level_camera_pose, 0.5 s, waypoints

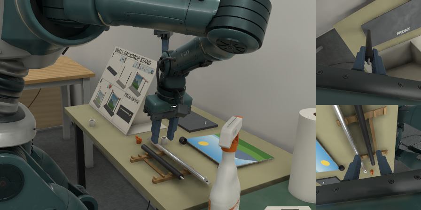R 19 375 880, -12 97 21, -87 0 -50, 36. L 32 262 1440, -1 100 -1, -16 -1 -99, 15. Base. Camera 465, 1 31 95, 100 -2 0
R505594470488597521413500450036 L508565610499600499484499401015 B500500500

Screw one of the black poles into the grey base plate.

L508567610499600499484499401000
